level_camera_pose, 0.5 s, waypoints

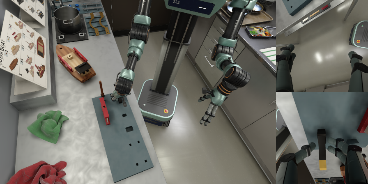R -44 855 535, -12 94 32, -94 0 -35, 28, tips 0 -24 145, 12 21 146, -12 21 147. L 378 716 386, -28 94 -18, 17 23 96, 126, tips 0 75 145, 12 -74 147, -12 -74 147. Base. Camera 926, 6 83 56, 100 -8 0
R489714384488594532406500465028t500500500i500500500m500500500 L595679347472594482517523596126t500500500i500500500m500500500 B500500500

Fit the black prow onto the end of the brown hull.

R489714384487594532407499464013t500507500i500491500m500491500
